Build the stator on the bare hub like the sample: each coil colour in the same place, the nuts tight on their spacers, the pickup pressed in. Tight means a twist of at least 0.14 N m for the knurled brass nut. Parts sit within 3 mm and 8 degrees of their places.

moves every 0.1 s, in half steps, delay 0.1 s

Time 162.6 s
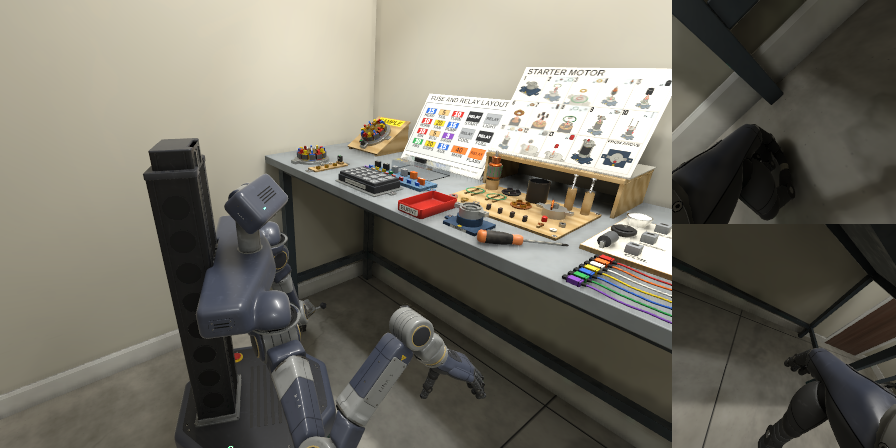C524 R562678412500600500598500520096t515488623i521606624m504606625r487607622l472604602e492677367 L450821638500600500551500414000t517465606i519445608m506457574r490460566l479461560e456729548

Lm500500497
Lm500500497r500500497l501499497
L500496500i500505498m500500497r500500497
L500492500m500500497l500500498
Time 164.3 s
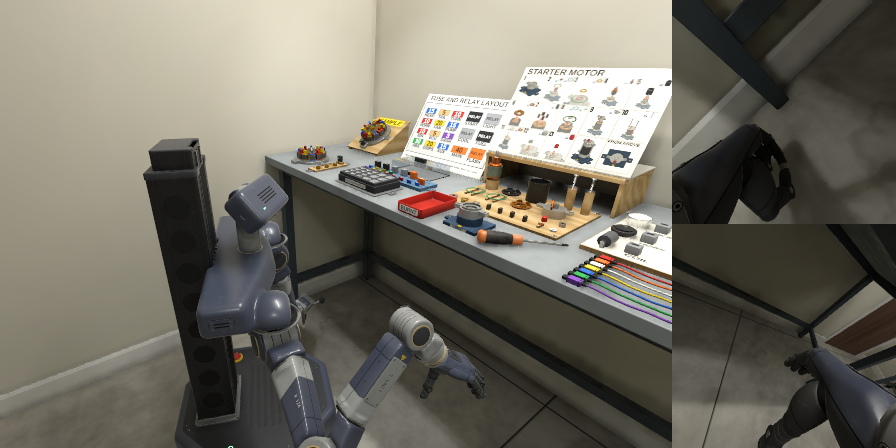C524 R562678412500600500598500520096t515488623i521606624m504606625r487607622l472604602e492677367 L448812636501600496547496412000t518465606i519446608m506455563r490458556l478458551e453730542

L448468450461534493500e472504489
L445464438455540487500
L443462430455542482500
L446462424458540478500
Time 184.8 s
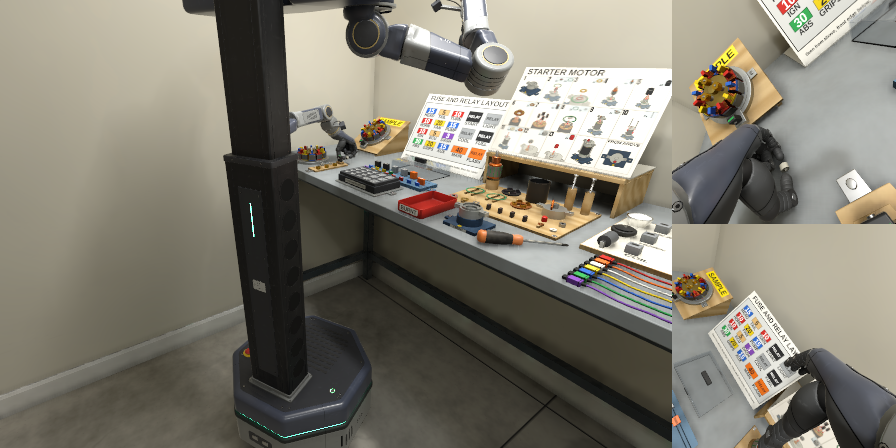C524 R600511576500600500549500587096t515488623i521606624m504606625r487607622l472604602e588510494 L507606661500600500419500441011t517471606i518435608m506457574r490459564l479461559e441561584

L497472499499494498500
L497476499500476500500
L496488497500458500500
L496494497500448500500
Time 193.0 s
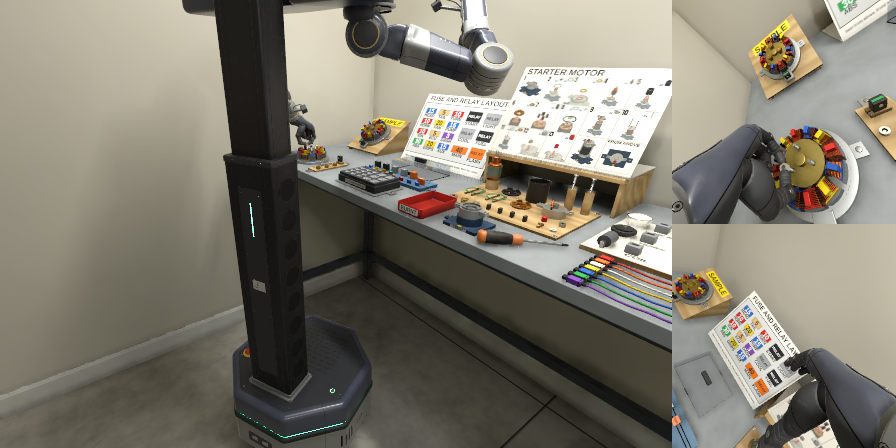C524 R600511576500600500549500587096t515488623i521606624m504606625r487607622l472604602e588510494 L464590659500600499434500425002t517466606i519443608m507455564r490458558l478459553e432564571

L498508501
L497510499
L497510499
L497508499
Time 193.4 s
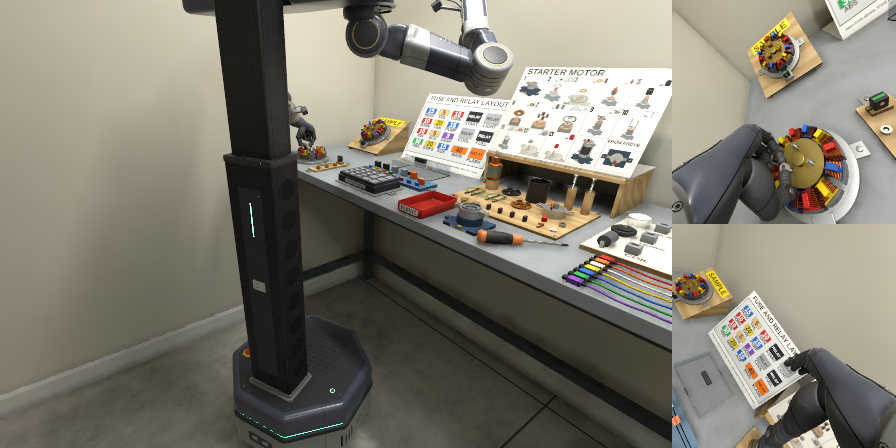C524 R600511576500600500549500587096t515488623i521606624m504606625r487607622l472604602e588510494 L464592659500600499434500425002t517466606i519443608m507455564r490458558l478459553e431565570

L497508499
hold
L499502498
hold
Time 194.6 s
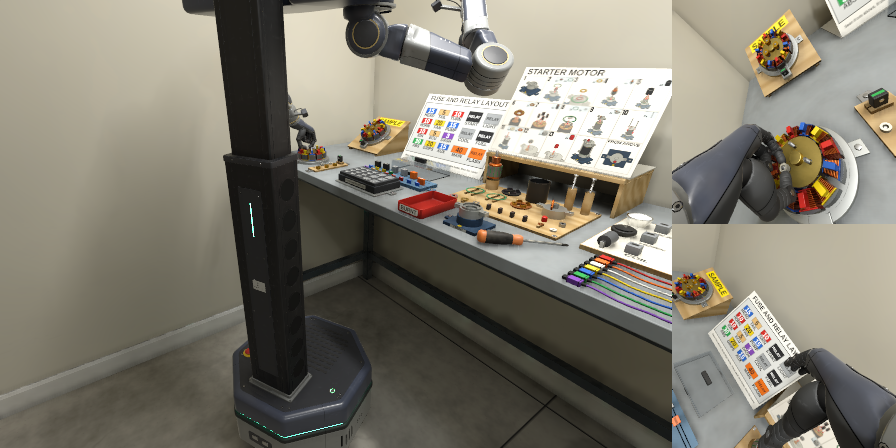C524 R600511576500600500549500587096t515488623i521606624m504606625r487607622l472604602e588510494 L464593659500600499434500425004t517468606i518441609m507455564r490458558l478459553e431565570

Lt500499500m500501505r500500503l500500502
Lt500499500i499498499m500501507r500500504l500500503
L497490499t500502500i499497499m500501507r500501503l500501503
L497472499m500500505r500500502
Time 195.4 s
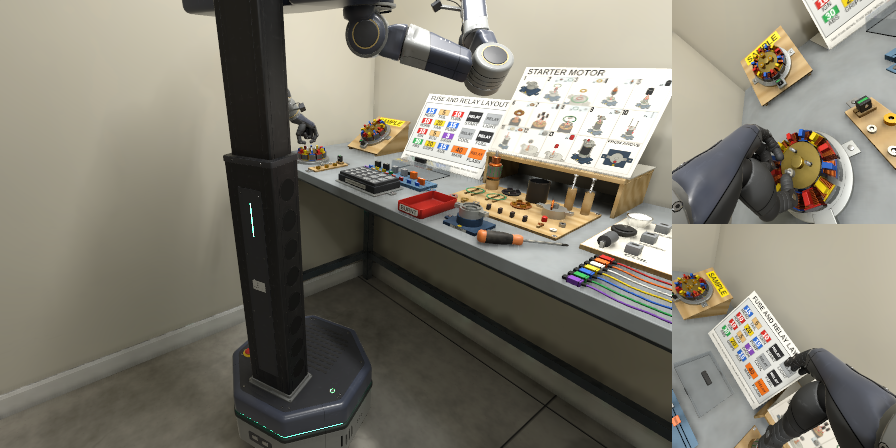C524 R600511576500600500549500587096t515488623i521606624m504606625r487607622l472604602e588510494 L466587656500600500424500436011t517471606i518435608m507457573r490458563l478460557e432564572

L523498453500570500500l501500501
L524500454500568500500r500501501
L526506449500566500500r500501501l500501501
L530514443500566500500
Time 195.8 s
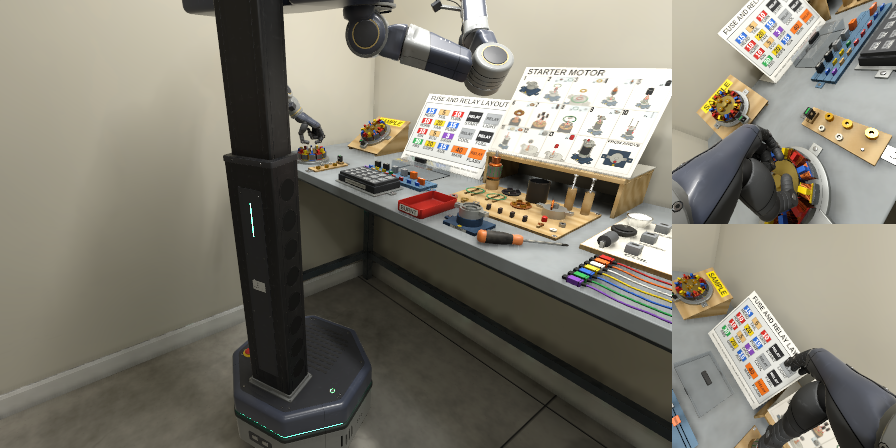C524 R600511576500600500549500587096t515488623i521606624m504606625r487607622l472604602e588510494 L471586646500600500402500483011t517471606i517435608m507457574r490459565l479460558e433564576

L532526435500554500500r500501501
L533540432499536498500
L530544440497522499500l501500501
L521534456498512501500
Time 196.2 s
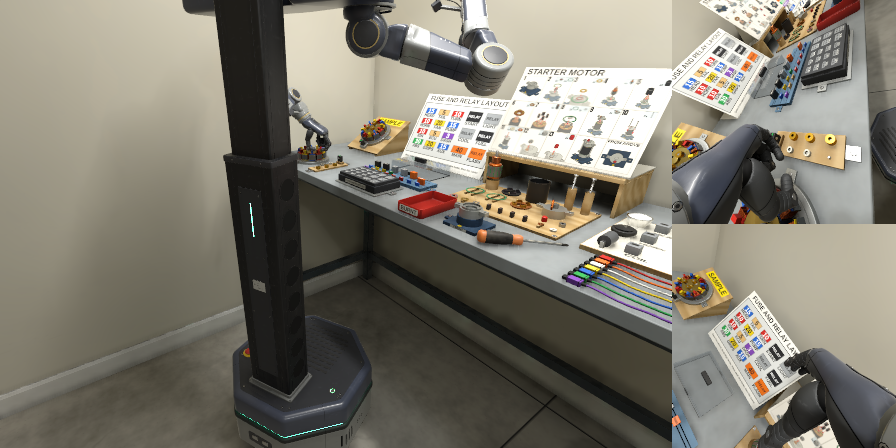C524 R600511576500600500549500587096t515488623i521606624m504606625r487607622l472604602e588510494 L479592632500600501403500523011t517471606i517435608m507457574r490460566l478461559e432564573

L510520475500506500500
L504508489
hold
hold
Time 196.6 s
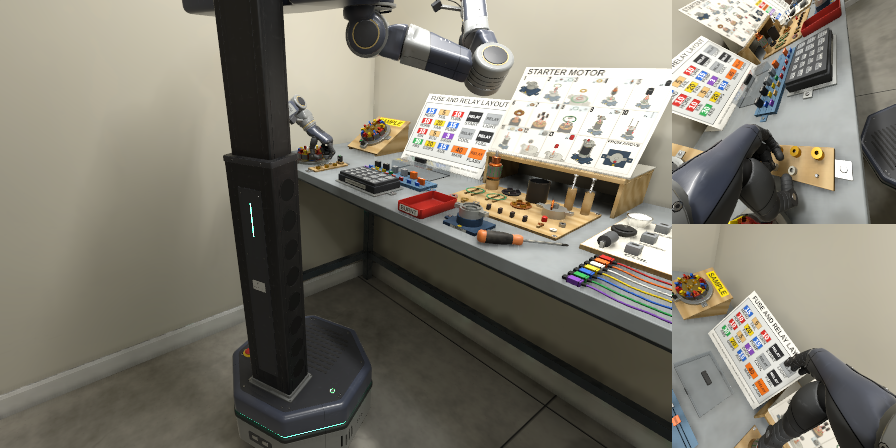C524 R600511576500600500549500587096t515488623i521606624m504606625r487607622l472604602e588510494 L482597626500600500404500529011t517471606i517435608m507457574r490460566l479461560e430565569

hold
L496512502
L498524501
L497528499
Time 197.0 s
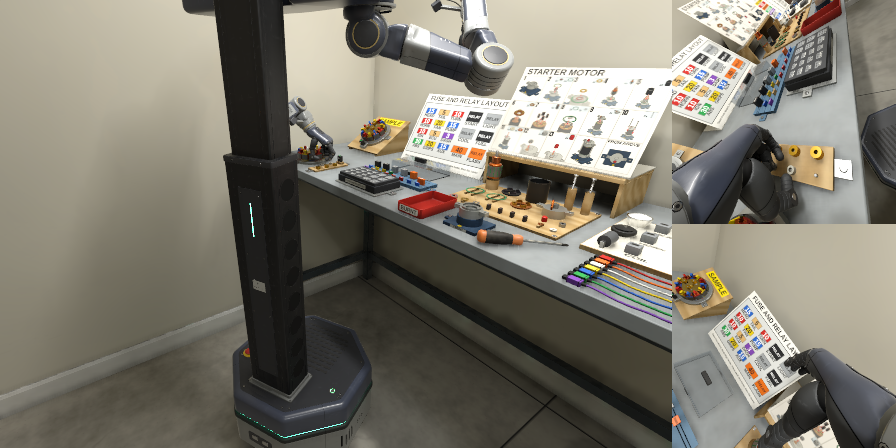C524 R600511576500600500549500587096t515488623i521606624m504606625r487607622l472604602e588510494 L482598626500600500404500529011t517471606i517435608m507457574r490460566l479461560e430565569

L497524499t500496500i500504500
L497514499t500495500i501505500
L497504499
Li501505500
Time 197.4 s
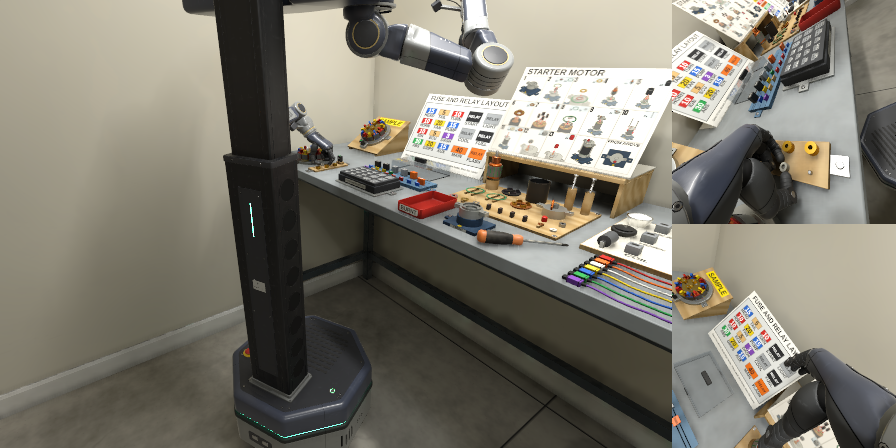C524 R600511576500600500549500587096t515488623i521606624m504606625r487607622l472604602e588510494 L482604626500600500404500529005t517468606i518439608m507457574r490460566l479461560e430565568

Lt500498500i500505500
Li500505500
Lt500501499i500501499l500500499
Lt501498498i501502498m500500497r500500497l500500498
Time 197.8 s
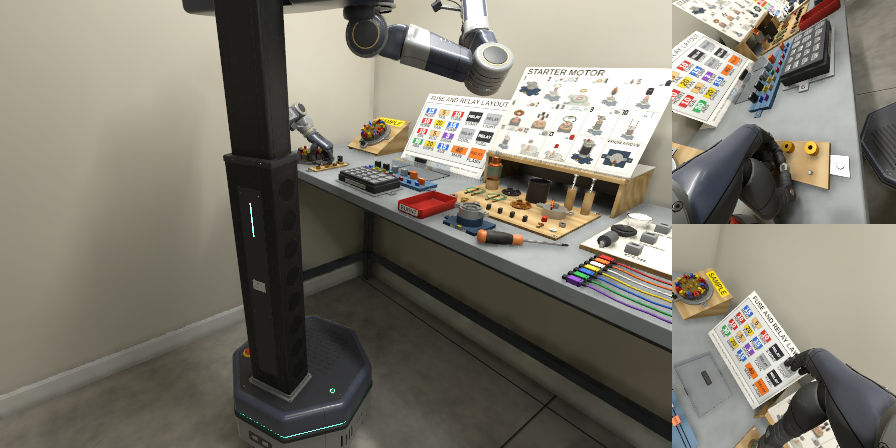C524 R600511576500600500549500587096t515488623i521606624m504606625r487607622l472604602e588510494 L482604626500600500404500529002t517467607i518442609m507457574r490460566l479461560e430565568

L497498499l500500497
L497486499t500496499i500504499m500500497r500500497
L497468499m500500497r500500497l501500497
L496444502499498498500m500500497r500500497
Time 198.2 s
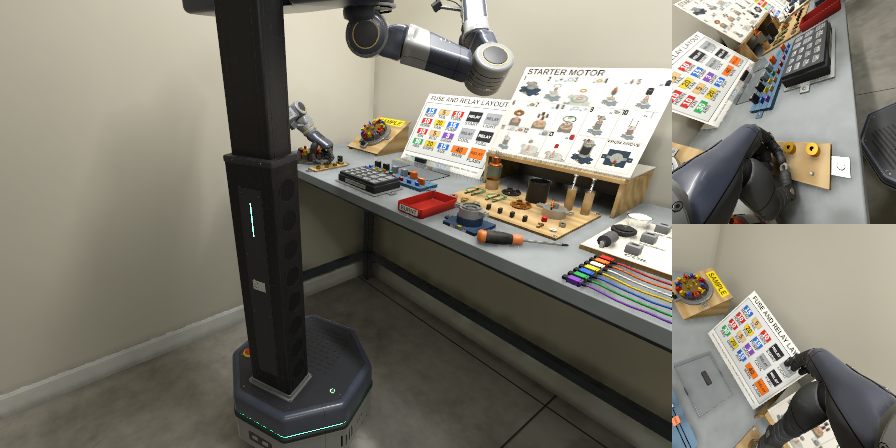C524 R600511576500600500549500587096t515488623i521606624m504606625r487607622l472604602e588510494 L482601626500600500404500529001t518466606i518443608m507457571r490460563l479461557e430565568

L493426508499494498500t500496499i501505498m500500497r500500497l500499498
L482436531500476500500m500500497r500499497l500500498
L470458555500456500500m500500497l500499498
L461480571500444500500
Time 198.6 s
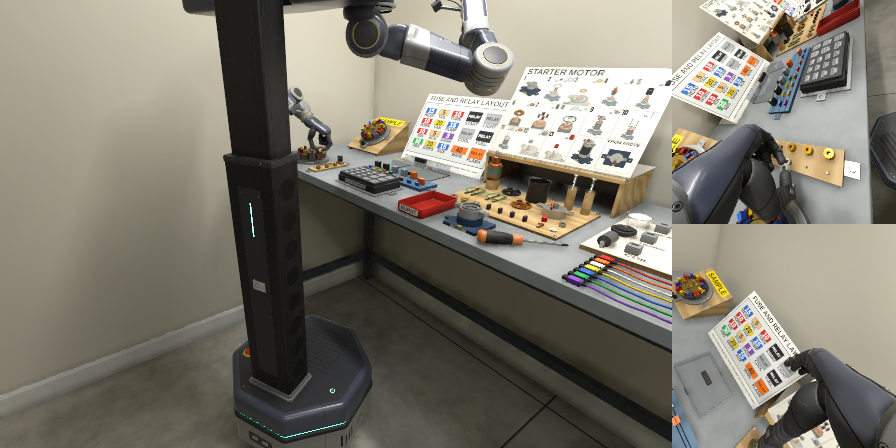C524 R600511576500600500549500587096t515488623i521606624m504606625r487607622l472604602e588510494 L480588631500600500401500516001t518466606i518443608m507457567r491460559l479460554e431564572

L459494574500440500500m500499498r499499499l500499499
L460500572500442500500
L463502565502448499500
L477510543502466499500
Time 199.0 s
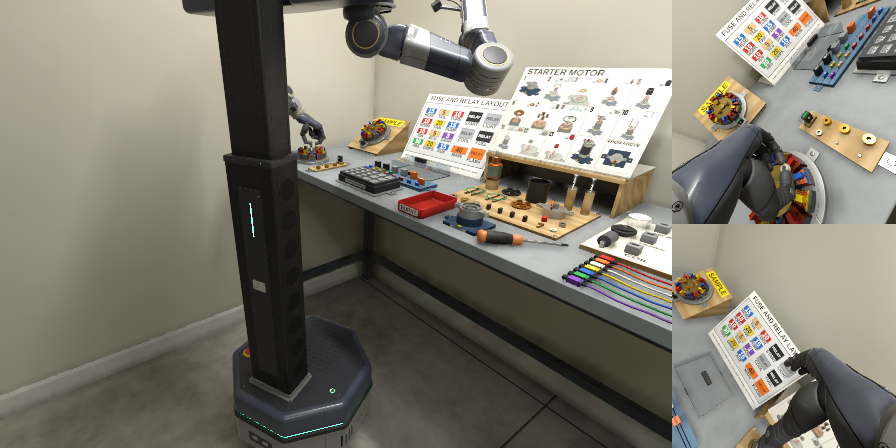C524 R600511576500600500549500587096t515488623i521606624m504606625r487607622l472604602e588510494 L472587647500600500404500472002t518466606i519443608m507456565r490459558l478459553e432564574

L487518520500484500500
L494514505r500499499
hold
hold
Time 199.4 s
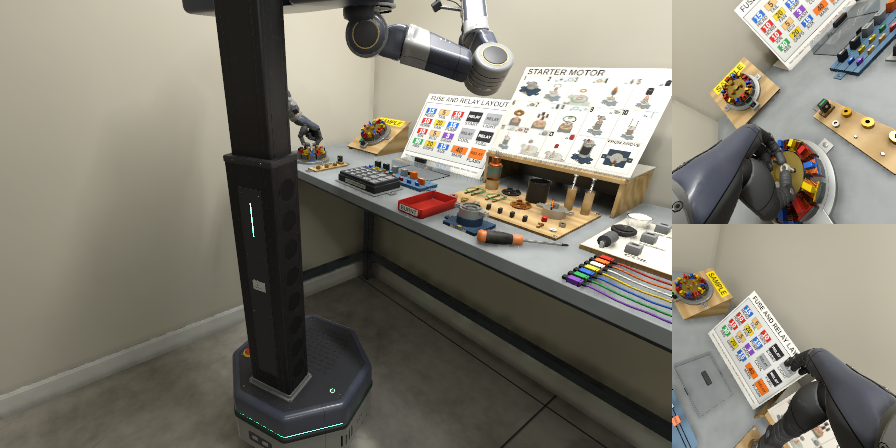C524 R600511576500600500549500587096t515488623i521606624m504606625r487607622l472604602e588510494 L469589652501600500408500461002t518466606i519443608m507456565r490458558l478459553e432564574

hold
hold
hold
L499498498
hold
L499500498
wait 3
L498502501
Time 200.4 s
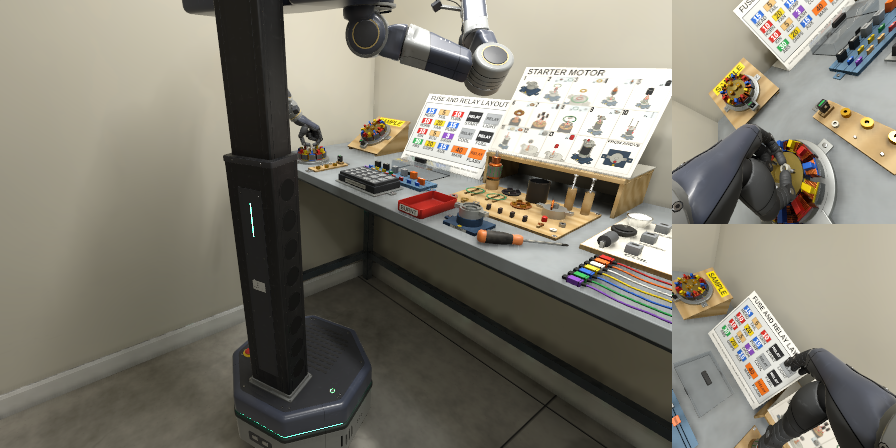C524 R600511576500600500549500587096t515488623i521606624m504606625r487607622l472604602e588510494 L470589652500600500408500461002t518466606i519443608m507456565r490458557l478459553e432564574

L498504501
L500506500
L499508498
L497508499
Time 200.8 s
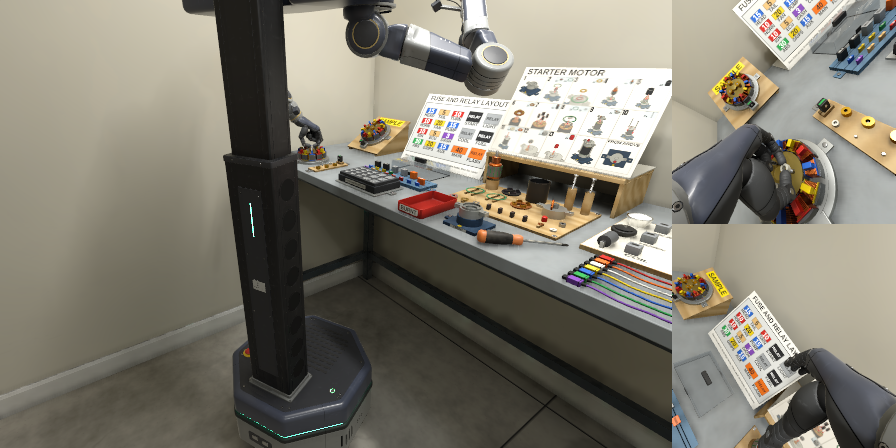C524 R600511576500600500549500587096t515488623i521606624m504606625r487607622l472604602e588510494 L470591652500600500408500461002t518466606i519443608m507456565r490458557l478459553e432564574

L497508499
L497510499
L497510499
hold
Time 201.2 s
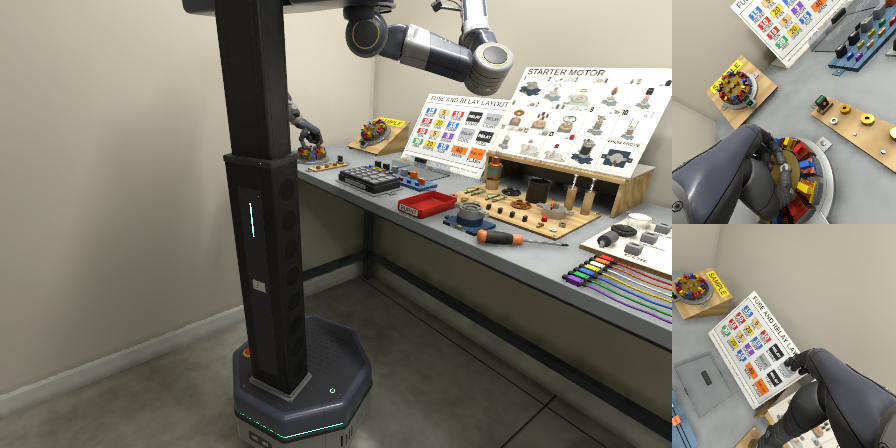C524 R600511576500600500549500587096t515488623i521606624m504606625r487607622l472604602e588510494 L470593652500600500408500461002t518466606i519443608m507456565r490458557l478459553e432564573

hold
hold
Lt500498499i500503498
Lt500500501i500501500
Lt500502500i500498500
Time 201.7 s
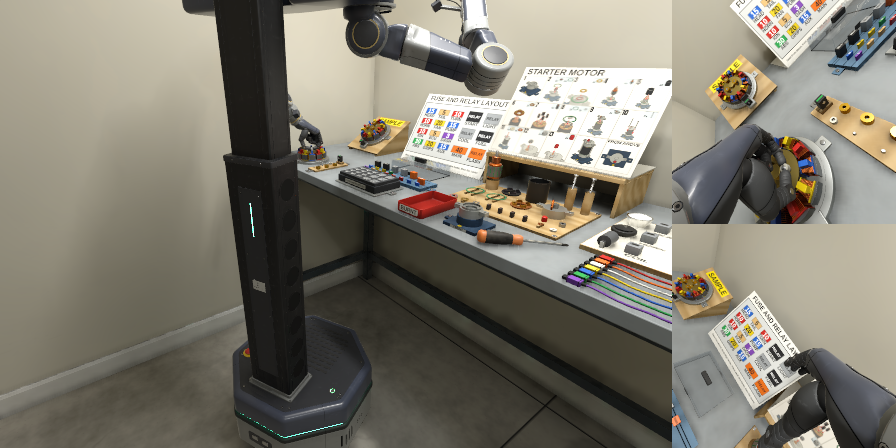C524 R600511576500600500549500587096t515488623i521606624m504606625r487607622l472604602e588510494 L470593652500600500408500461002t518466606i518443608m507456565r490458557l478459553e432564573

Lt500503501i500497500
Lt500504500i500496500
Lt500502500i499495500m500500501r500500501l500500501
Lt500500499m500501505r500501504
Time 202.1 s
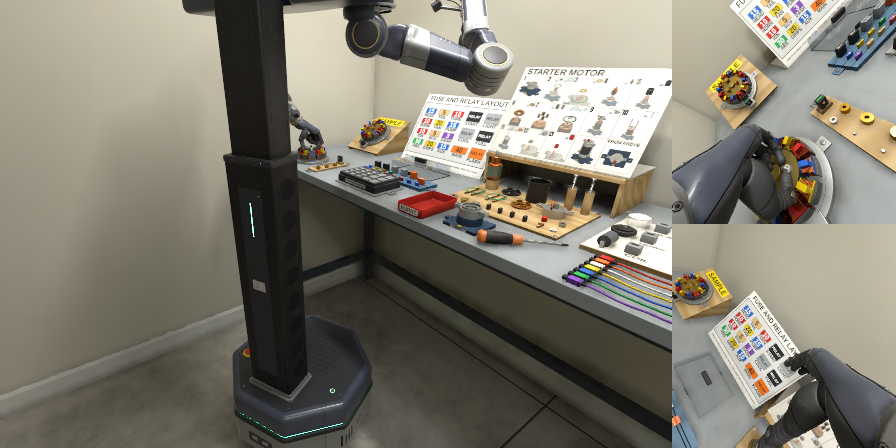C524 R600511576500600500549500587096t515488623i521606624m504606625r487607622l472604602e588510494 L470593652500600500408500461007t517469607i518440609m507456565r490458557l478459553e432564573

Li500498499r500501504l500500502
L499490498t500501499i500498499m500500505r500501504
L499474498500498500500m500500504r500501504l500500502
L508466489500484500500m500500504r500501503
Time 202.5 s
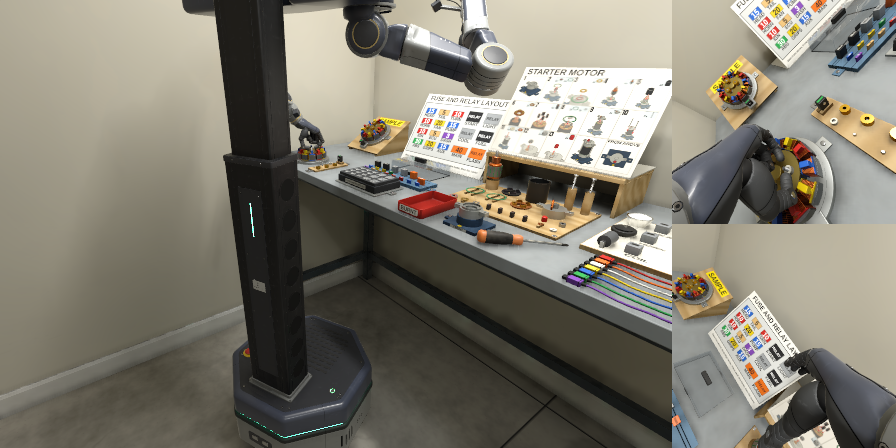C524 R600511576500600500549500587096t515488623i521606624m504606625r487607622l472604602e588510494 L470592652500600500408500461008t517470606i518436608m507457570r490459561l478459554e432564573

L526470471500460500500r500500502l501502503
L542486454501446502500r500500502l501502503
L552506443501442502500l501501503
L556524441502452499500l500500502
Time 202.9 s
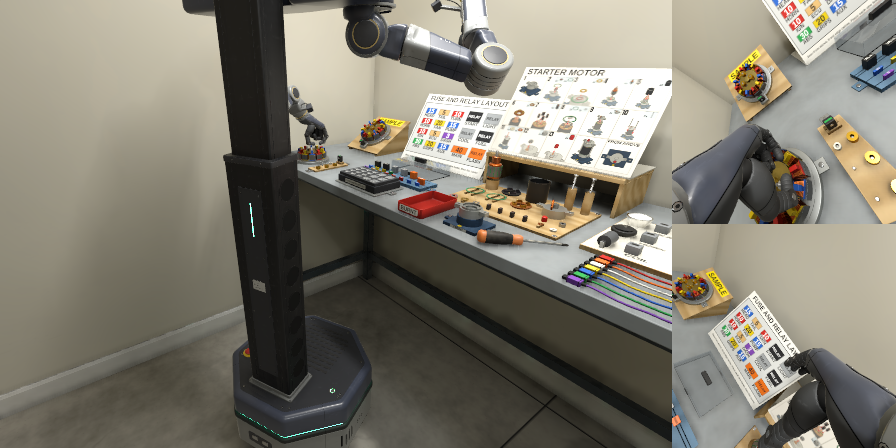C524 R600511576500600500549500587096t515488623i521606624m504606625r487607622l472604602e588510494 L477587645499600500425499434010t518471606i518435608m507457574r490460565l479461558e429565566

L554540446501470497500
L545544455499484498500
L530536467499492498500
L517522480
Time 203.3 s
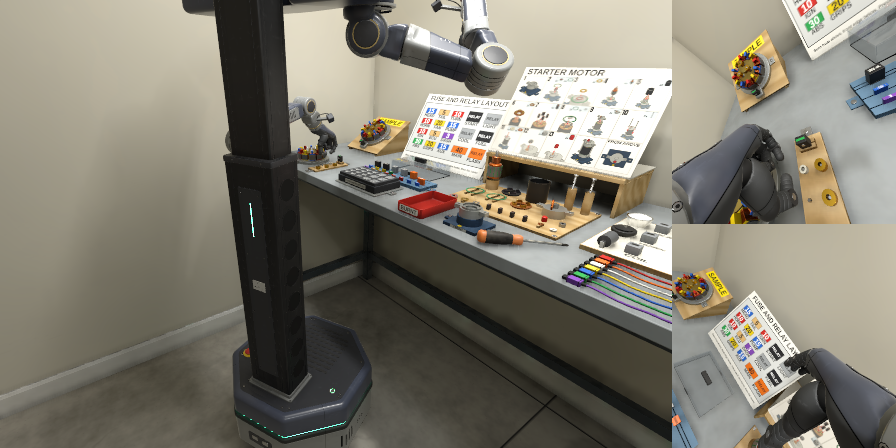C524 R600511576500600500549500587096t515488623i521606624m504606625r487607622l472604602e588510494 L488596634500600500440500420010t518471606i518435608m507457574r490460566l479461559e421564558

L506508490
L498500496500500500500
hold
hold
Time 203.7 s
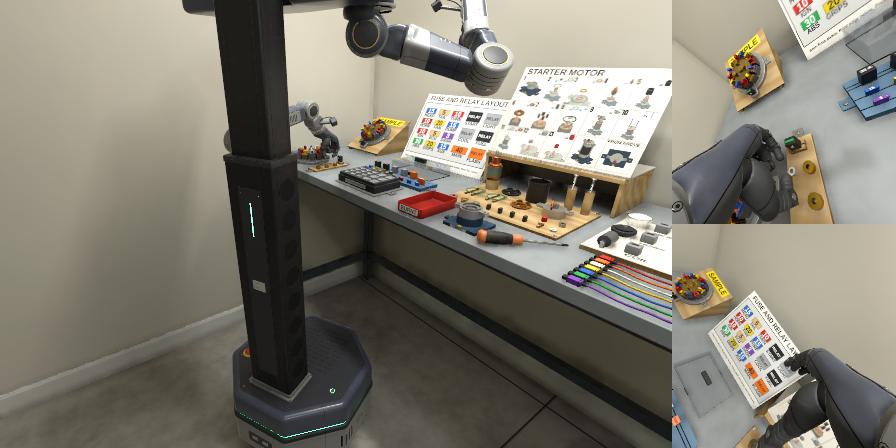C524 R600511576500600500549500587096t515488623i521606624m504606625r487607622l472604602e588510494 L490597632500600501440500420010t518471606i518435608m507457574r490460566l479461559e420564557

hold
hold
L496500500
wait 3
L499512498
L499526498
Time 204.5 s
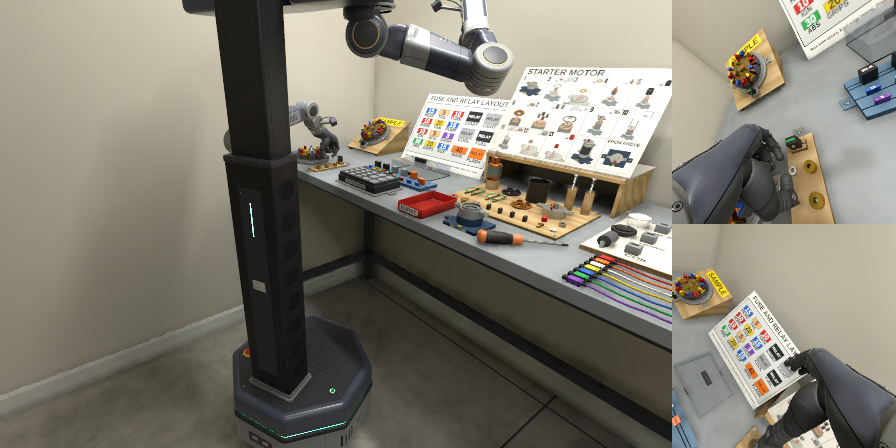C524 R600511576500600500549500587096t515488623i521606624m504606625r487607622l472604602e588510494 L490597632500600500440500420010t518471606i518435608m507457574r490460566l479461559e420564557

L499528498
L497524499t500496500i500504500
L497514499t500495500i500505500
Li501505500
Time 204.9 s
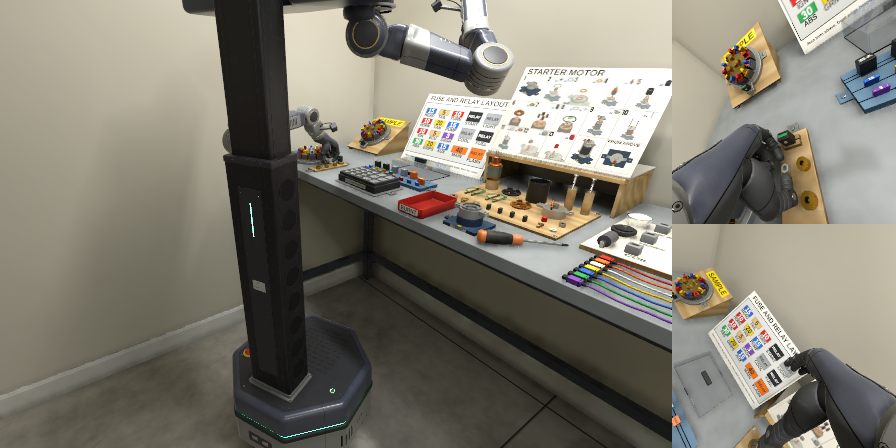C524 R600511576500600500549500587096t515488623i521606624m504606625r487607622l472604602e588510494 L490603632500600500440500420009t518470606i518436608m507457574r490460566l479461559e419564557

Li501505500m499500501
Lt500499500i501505500
Li500503500
L497500499t500500499i500501499m500500499
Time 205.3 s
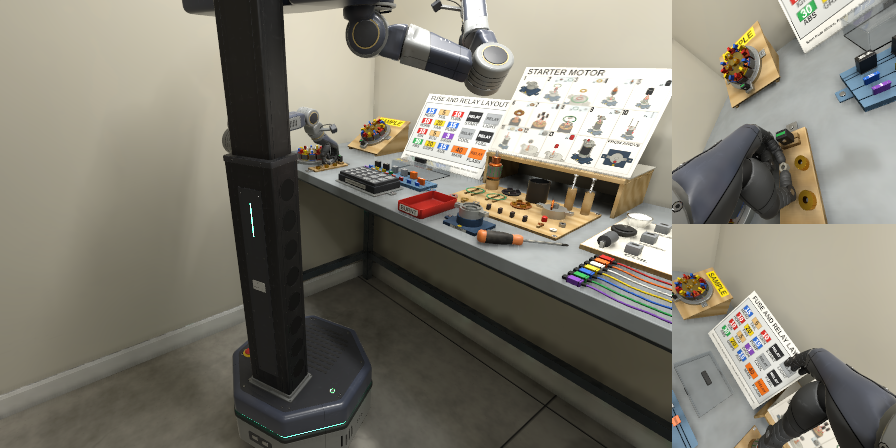C524 R600511576500600500549500587096t515488623i521606624m504606625r487607622l472604602e588510494 L490604632500600500440500420002t517467606i519442608m506457574r490460566l479461559e419564556

Lt500498498i500502498m500500497r500500497l501500497
L497498499
L497486499t501496499i501504499m500500497r500500497
L498468501m500500497r500500497l500500498
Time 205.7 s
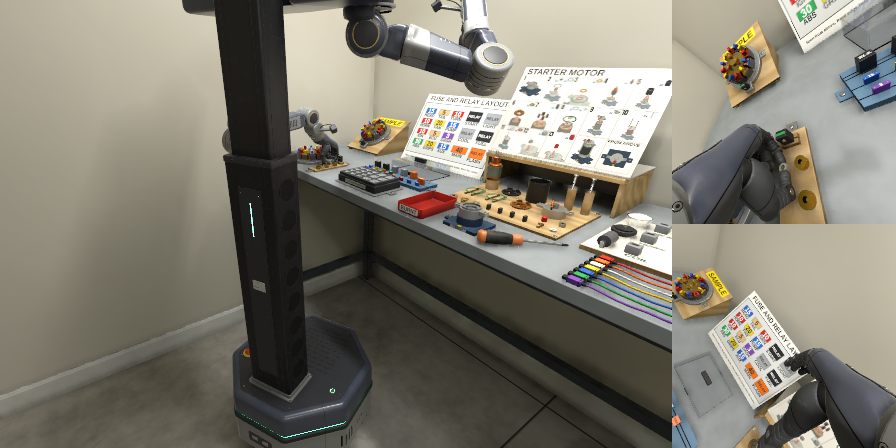C524 R600511576500600500549500587096t515488623i521606624m504606625r487607622l472604602e588510494 L490604632500600500440500420001t517466605i518442607m506457572r490460564l479461557e419564556

L496442502498498501500m500500497l500500498
L493424508498492501500i500504498m500500497r500500497l500500498
L481436525500474500500m500500497r500499497l500499498
L469460545500454500500
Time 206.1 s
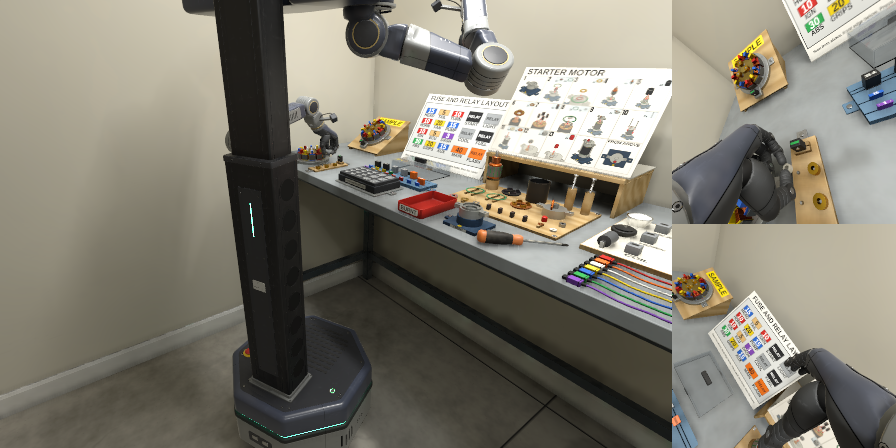C524 R600511576500600500549500587096t515488623i521606624m504606625r487607622l472604602e588510494 L489592633500600500443500418001t518466606i519444608m506457568r490460561l479461555e422565559

L461482557500442500500t500496498i501504498m500499498l500499498
L459494561500440500500
L460498558500440500500m500499498r500499499l500499499
L460500558500440500500
